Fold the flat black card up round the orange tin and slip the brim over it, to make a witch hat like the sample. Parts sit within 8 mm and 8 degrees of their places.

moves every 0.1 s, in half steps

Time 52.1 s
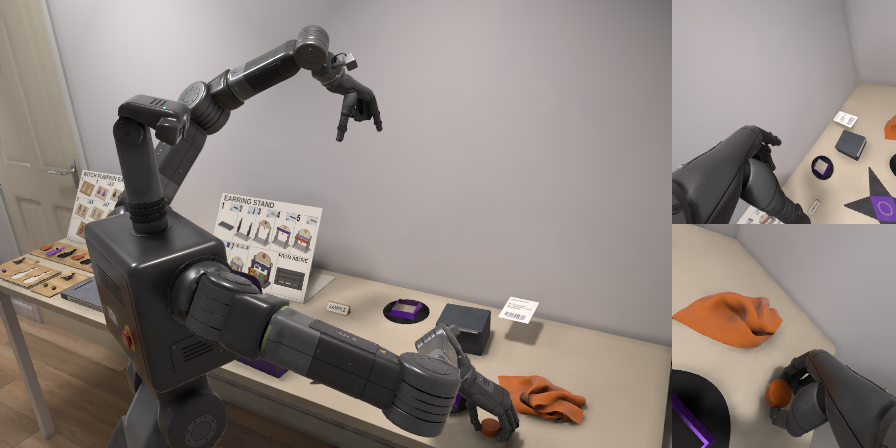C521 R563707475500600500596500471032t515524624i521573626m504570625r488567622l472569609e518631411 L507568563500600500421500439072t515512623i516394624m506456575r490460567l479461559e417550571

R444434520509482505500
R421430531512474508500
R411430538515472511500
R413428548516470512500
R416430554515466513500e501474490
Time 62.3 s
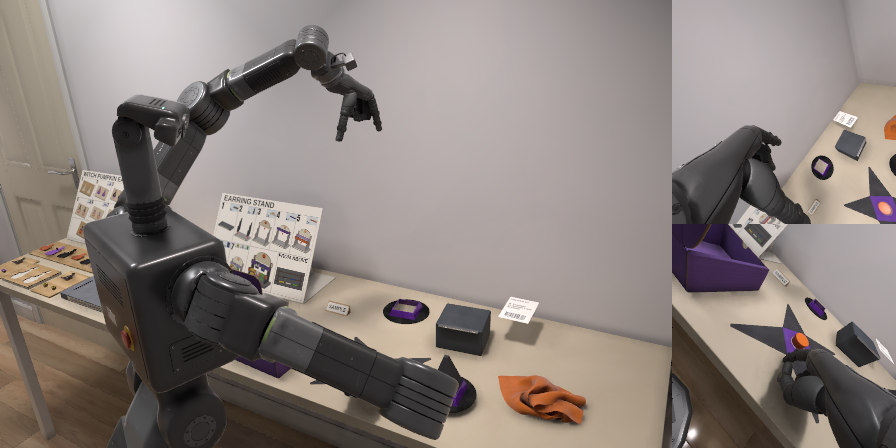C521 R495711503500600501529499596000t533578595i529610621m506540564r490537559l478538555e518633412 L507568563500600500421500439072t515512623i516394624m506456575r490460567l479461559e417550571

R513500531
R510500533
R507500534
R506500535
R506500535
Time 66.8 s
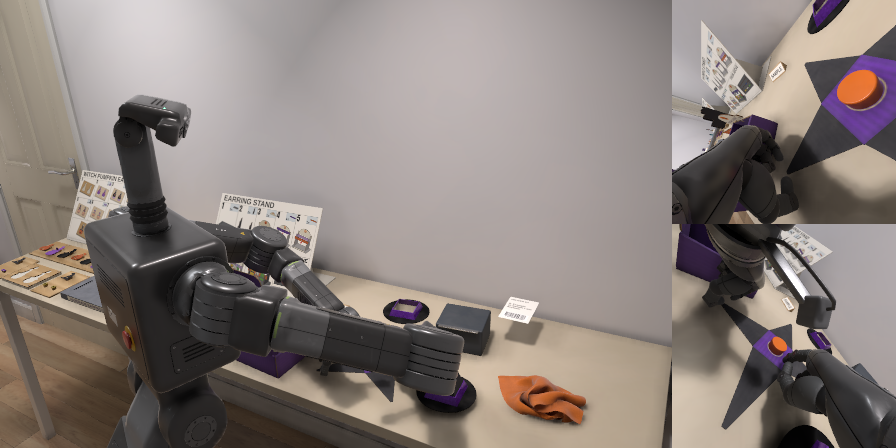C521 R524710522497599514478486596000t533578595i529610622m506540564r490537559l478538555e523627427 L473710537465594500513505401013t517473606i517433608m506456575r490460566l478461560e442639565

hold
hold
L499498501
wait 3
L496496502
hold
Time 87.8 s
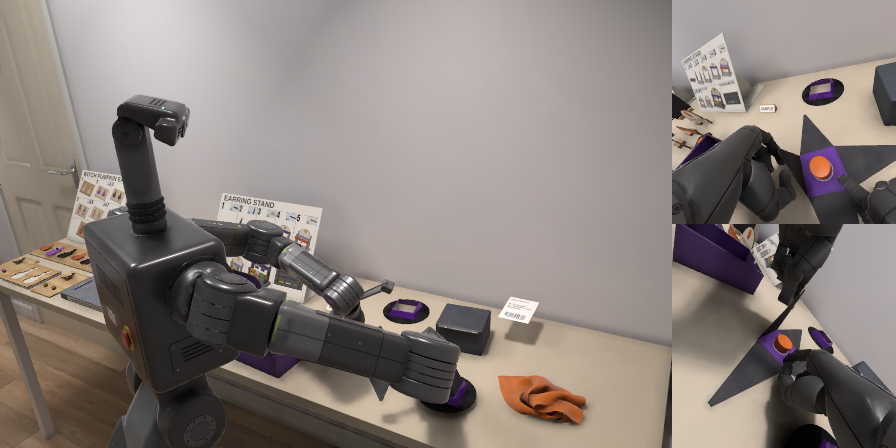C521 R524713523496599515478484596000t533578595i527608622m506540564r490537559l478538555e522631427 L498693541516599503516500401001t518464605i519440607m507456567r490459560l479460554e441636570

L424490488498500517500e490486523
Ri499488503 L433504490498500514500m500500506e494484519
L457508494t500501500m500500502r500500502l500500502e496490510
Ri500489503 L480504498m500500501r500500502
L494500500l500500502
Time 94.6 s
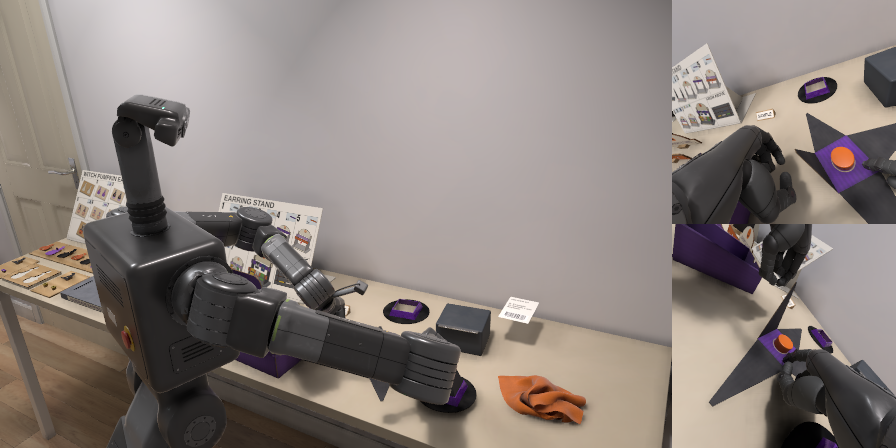C521 R525714523497599515478485596000t533578595i529610621m506540564r490537559l478538555e522631427 L489693546516599499493500400004t518467606i518439608m506456574r490460566l478461559e433632582

hold
hold
L494498513497508503500t500505500i500495500
L493498529497516506500t499506501i499494500
L502498551498528509500
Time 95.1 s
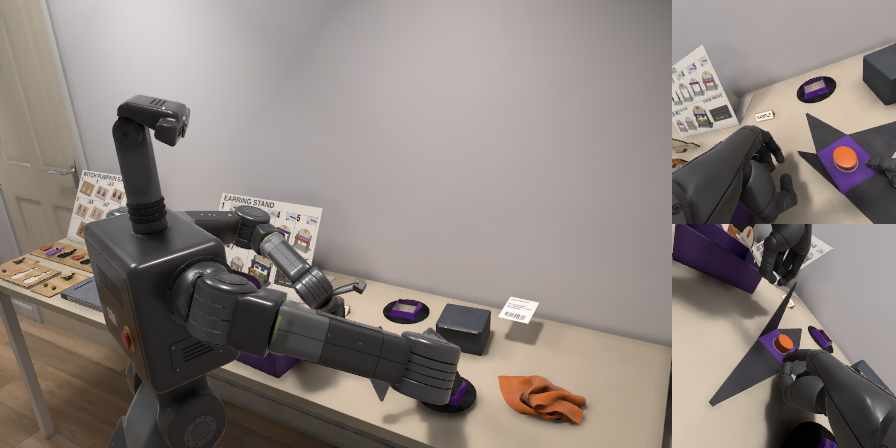C521 R525714523497599515478485596000t533578595i529610621m506540564r490537559l478538555e522631427 L488693548515599497489499401009t518470606i518436608m506456574r490460566l478461559e431630585

L516500563498536509500t500502500e465462544
L527500568498542509500
L529502564498542509500
L530506559499544510500
L531506555502544510500
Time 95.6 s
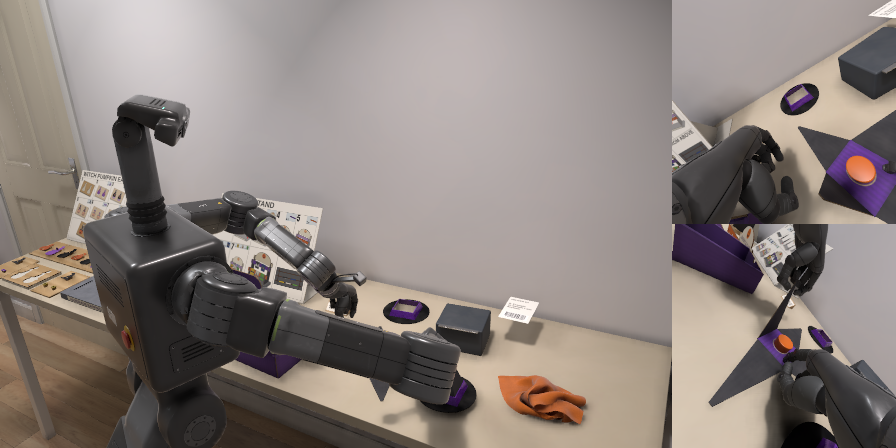C521 R525714523497599515478485596000t533578595i529610621m506540564r490537559l478538555e522631427 L494694563505600493457495410012t517472607i517433608m506456574r490460566l478461559e423623594

L532510548503542508500
L532510542505542507500e492484509
L531512537506542505500e495486506
L530514533507542504500e501488501
L528518528507542504500
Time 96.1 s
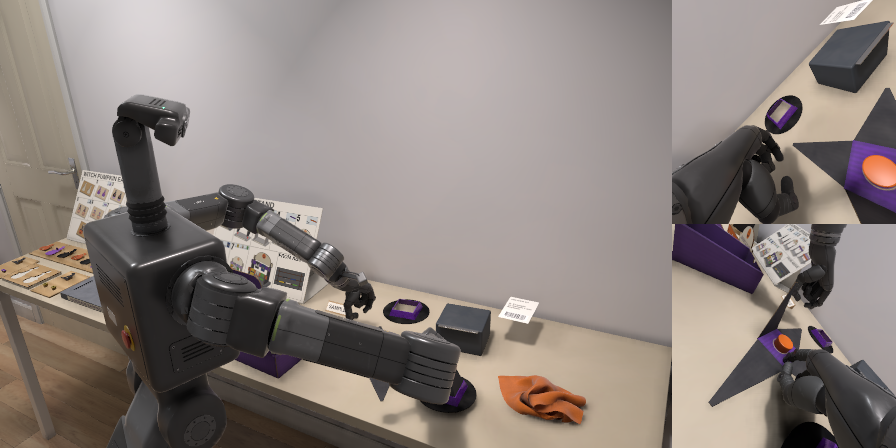C521 R525714523497599515478485596000t533578595i529610621m506540564r490537559l478538555e522631427 L501697573496600497429495430012t517472607i517433608m506456574r490460566l478461559e421620596

L528518526509544502500
L529518521510544501500
L528520517508542500500
L525522514510542498500
L523524513510542498500
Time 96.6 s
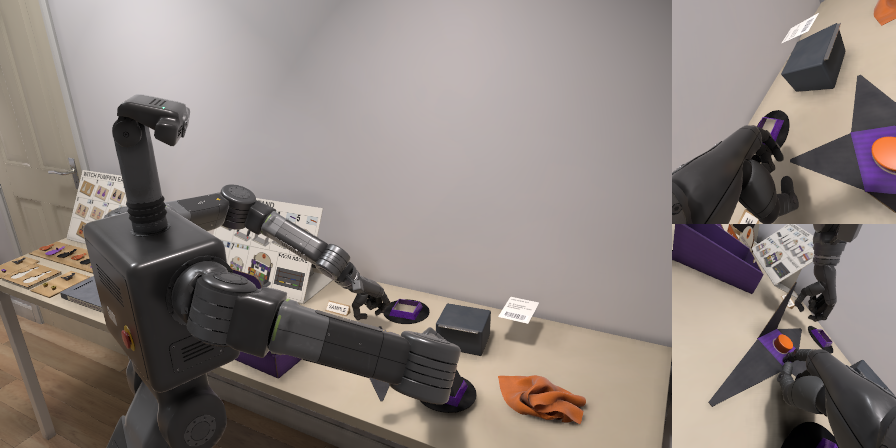C521 R525714523497599515478485596000t533578595i529610621m506540564r490537559l478538555e522631427 L508702578495600506408498460012t517472607i517433608m506456574r490460566l478461559e422620595

Ri500493503 L520524510510542495500e508504494
L519526509510542495500
L517522508508542494500
L514522505508540494500
L510520504507534495500
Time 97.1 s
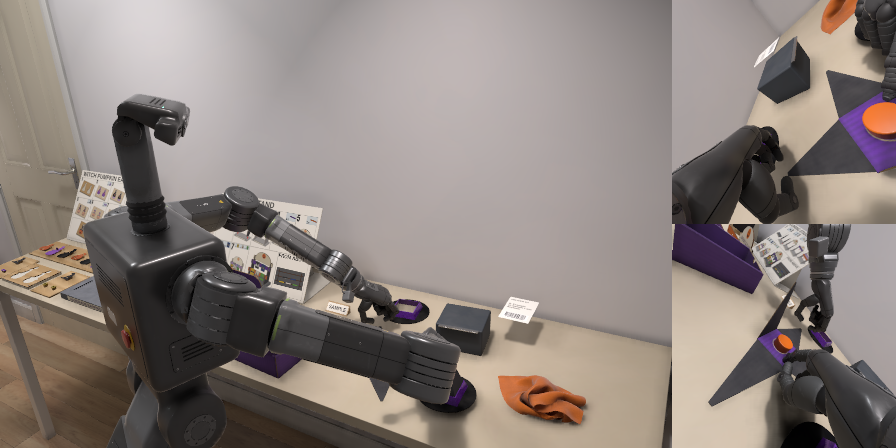C521 R525714523497599515478485596000t533578595i529610622m506540564r490537559l478538555e522631427 L513708580501599514400502491012t517472607i517433608m506456574r490460566l478461559e424621593

Ri500494502 L504522501506526497500
L500526503503516497500
L499530501
L497520500
L497508500
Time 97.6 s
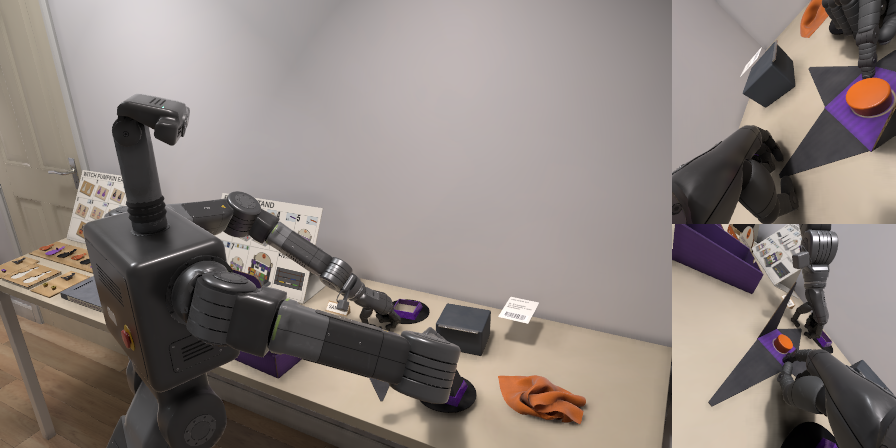C521 R525714523497599515478485596000t533578595i529610622m506540564r490537559l478538555e522631427 L515714581506598517400505507012t517472606i517433608m506456574r490460566l478461559e424625592

hold
Ri500494501 Lt500501501
hold
Lt501496501i501505500
Ri500492502
Ri500493503
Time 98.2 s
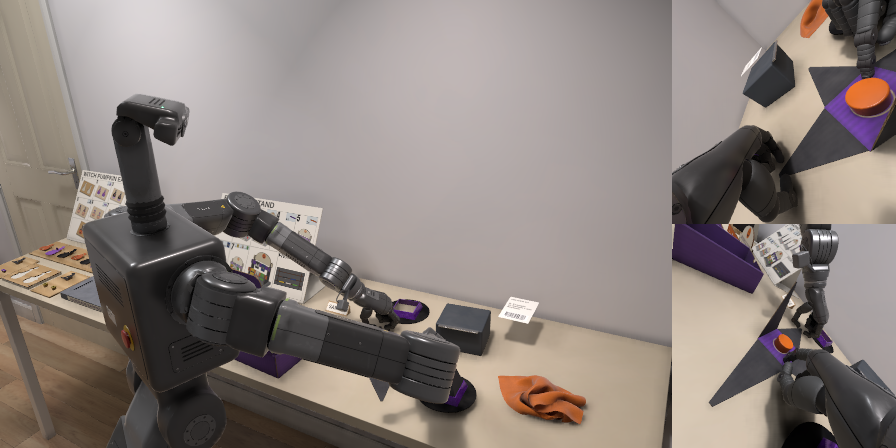C521 R525714523497599515478485596000t533578595i529610620m506540564r490537559l478538555e522631427 L515714581506598516400505507007t517469606i518437608m506456574r490460566l478461559e424625592

Ri500494503 Li500505500
Ri500494503 Lt500498500i500505500
Ri500492503 Lt500503500i499500500
Lt500500499i500500499r500500499
Lt501498499i501502499m500500497r500500497l501500498
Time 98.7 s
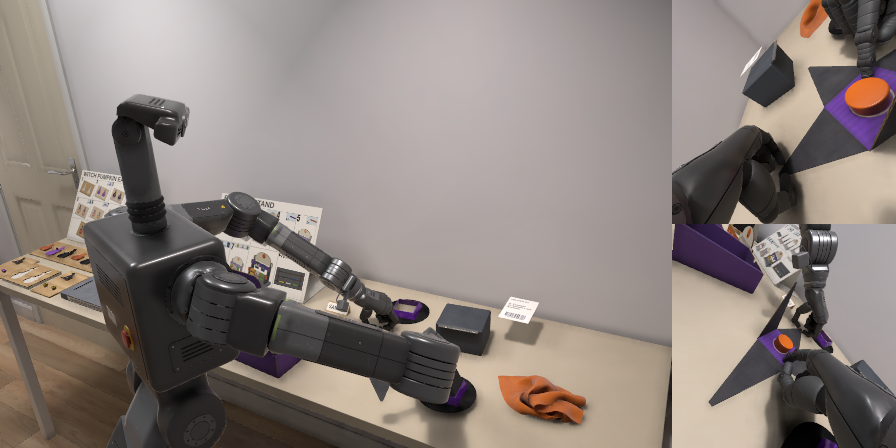C521 R525714523497599515478485596000t533578595i529610621m506540564r490537559l478538555e522631427 L515714581506598517400505507005t517469605i518440607m506456574r490460565l478461559e424625592

Lt501494499i501505498
Lm500500497r500500497l501499497
Li501506498m500500497r500500497
Lt501495498m500500497l500500498
L499500501m500500497r500500497l500500498
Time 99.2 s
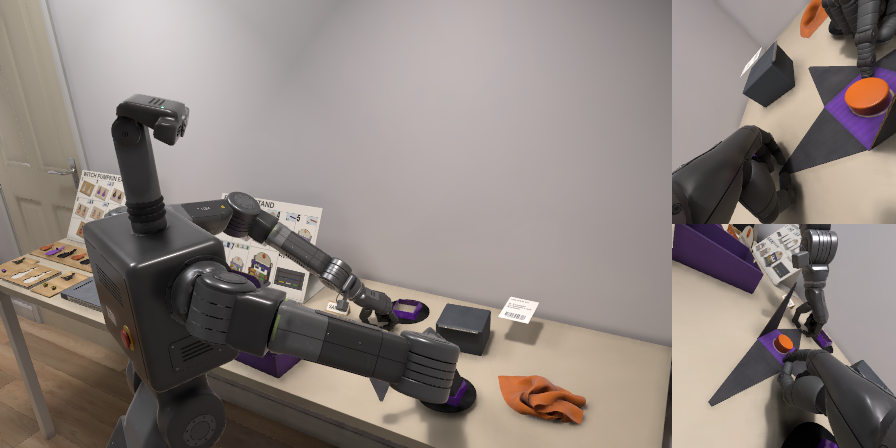C521 R525714523497599515478485596000t533578595i529610621m506540564r490537559l478538555e522631427 L515714581506598517400505507004t517467606i519441607m506456568r491460561l479460555e424625592

Lm500500497l500500498
L499494499m500500497r499500497l500499498
L499484499500498503500
L500464494m500500497r500499498l500499498
L499442486502500504500t500497498i500505498m500499498l500499498e509450505
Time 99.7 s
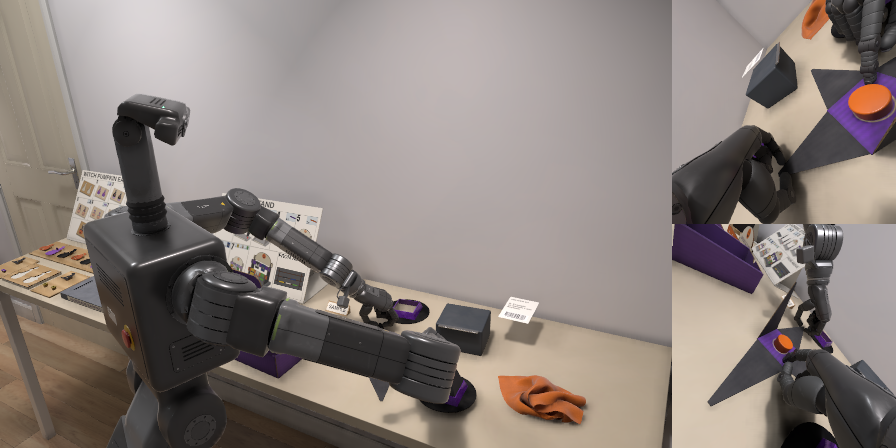C521 R525714523497599515478485596000t533578595i529610621m506540564r490537559l478538555e522631427 L515710581504599517400503506004t517467606i519441608m506456564r490459558l478459552e424622593

L496430475499500504500t500498498i500504498r500498499
L495426463496500507500t501497498
L495436458486500506500
Ri499493502 L496448453473500506500t501498498m500500501l501501501
L495464455462500503500t500499499i500502499l500500501
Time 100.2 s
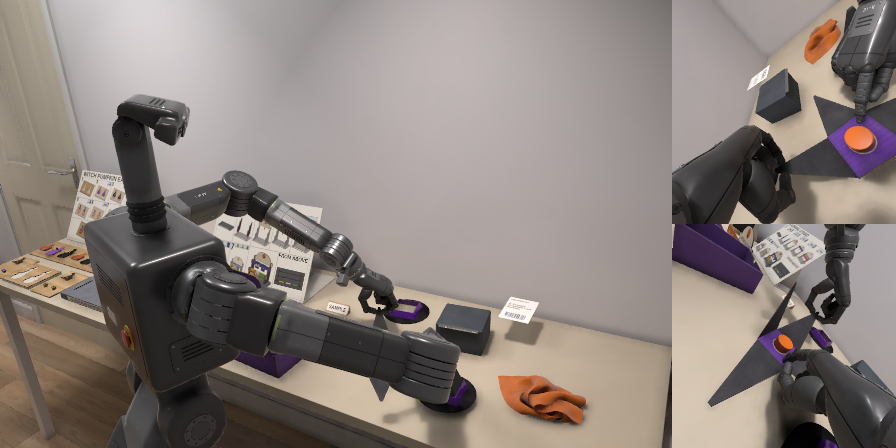C521 R525714523497599515478485596000t533578595i529610621m506540564r490537559l478538555e522631427 L514696572500600506400500506003t517467606i518441607m506455564r490458557l478459552e424611594

L496476456459500503500t500500501i500500501m500500499l500499500
L497486459458500502500t500501500i500499500m500500499l500499499
L497496462458500502500t500501500
L495500463458500502500
Ri500493503 L497504465459500503500
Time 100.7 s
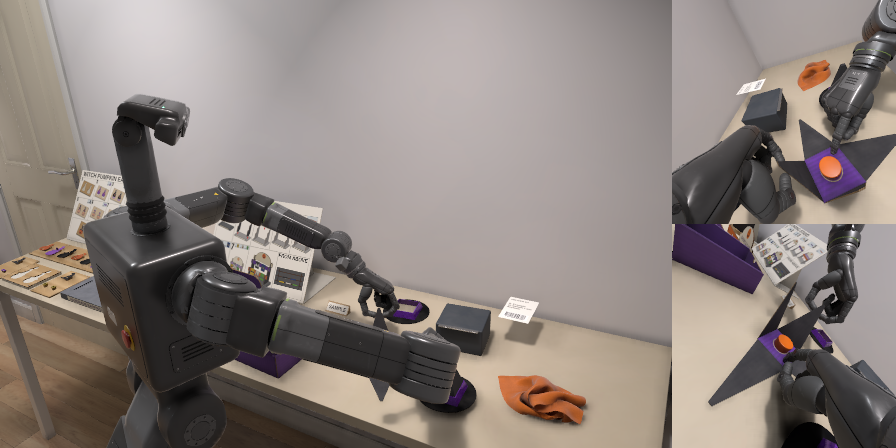C521 R525714523497599515478485596000t533578595i529610621m506540564r490537559l478538555e522631427 L513693561498596472400500507005t517468606i518440607m506455563r490458557l478458551e421616596

L495508463459500503500
L495514458459500503500
L495524452462498503500
L493534445469498501500t500499500e498560482
L493538448480500501500e503546481
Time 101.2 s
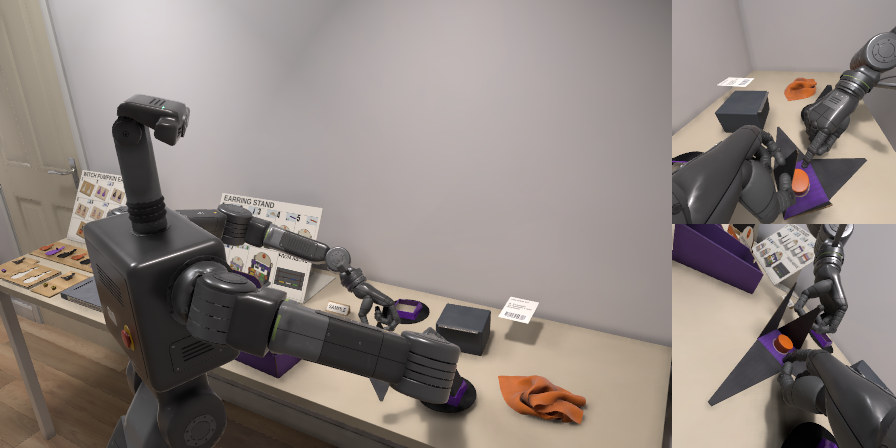C521 R525714523497599515478485596000t533578595i529610622m506540564r490537559l478538555e522631427 L512698548496583444400499506005t517467606i518440607m506455563r490458557l478458551e418632594

L495534458490500499500e506530484
L497524470
L496518480
L497510489
Ri499493502 L497504494
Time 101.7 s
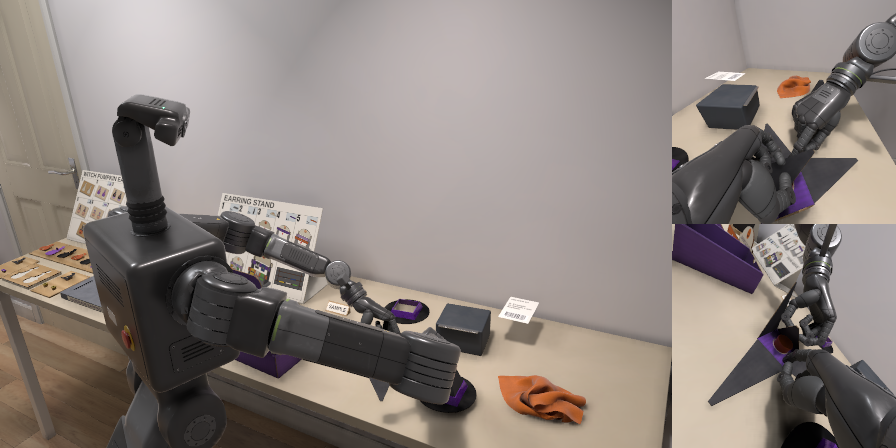C521 R525714523497599515478485596000t533578595i529610622m506540564r490537559l478538555e522631427 L512704542496582442400500506004t517467606i518440607m506455563r490458557l478458551e419637591

hold
hold
hold
hold
Li500500501
hold
hold
Ri500494502
hold
hold
hold
hold
hold
Li499500500
hold
hold
Ri500493503
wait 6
Ri500494502
hold
L499496504
L501478520
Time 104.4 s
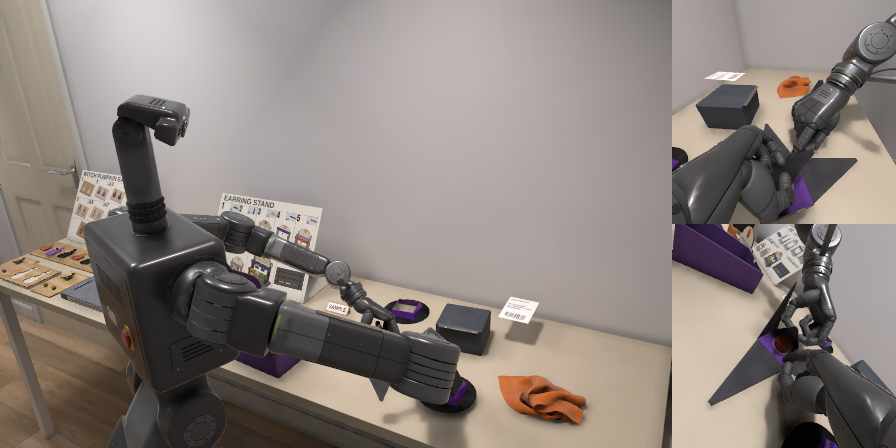C521 R525714523497599515478485596000t533578595i529610621m506540564r490537559l478538555e522631427 L512703542496582442400500506004t517467606i518441608m506455563r490458557l478458551e420637591

Ri499493502 L502458540503500500500
L503440559515500498500
L502438566530500497500i500500499
L502452572540500498500i500499500m500500501l500501501
L503472568542500498500m500501505r500502503l500502503e510422512
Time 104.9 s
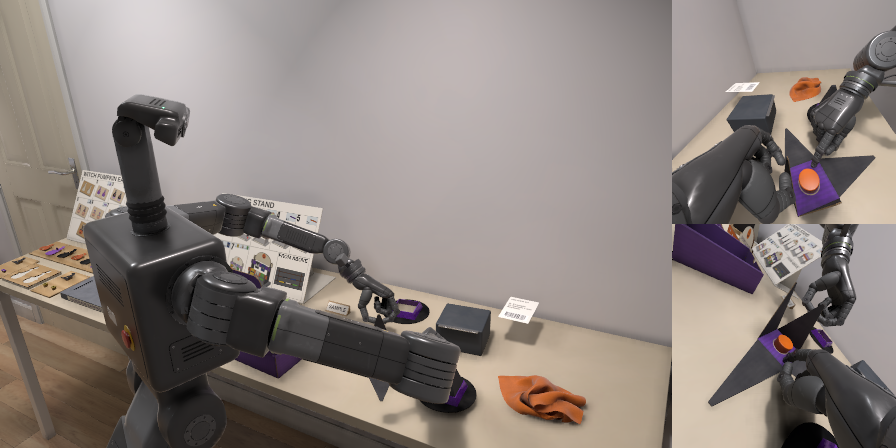C521 R525714523497599515478485596000t533578595i529610621m506540564r490537559l478538555e522631427 L513692556498590456400500506004t517467606i518440607m506455563r490458557l478458551e418624596

L503494565537500498500t501500500m500502507r500503504l501503505e509444505
Ri500493502 L503506557530500497500m500502508r500501506l500501503e507466501
L502508537517500499500m500500503r500500504l500500502e507486498
Lm500500502r500499503l500500502
L499498501m500500502r500500502
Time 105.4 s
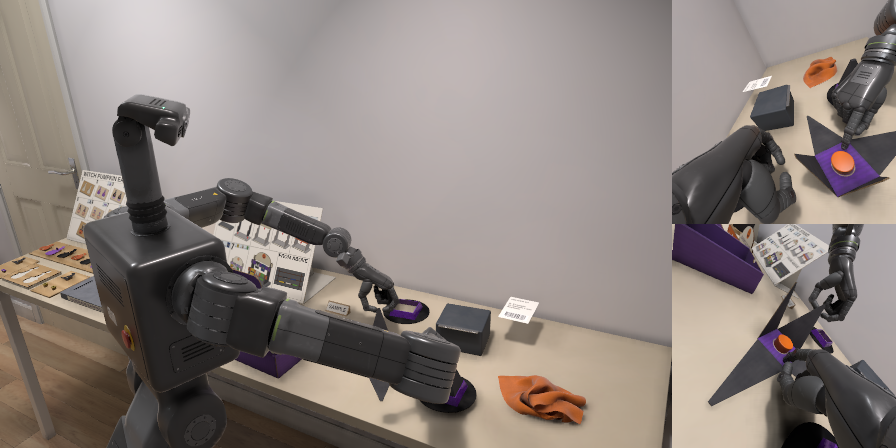C521 R525714523497599515478485596000t533578595i529610621m506540564r490537559l478538555e522631427 L514693568498597476400500506003t518467606i518439608m506457571r490460563l478460556e420616597

Lm500500502r500500502
Lm500500502r500500502l501500502
Ri500492503 Lm500499502
hold
L497500500l500500501
hold
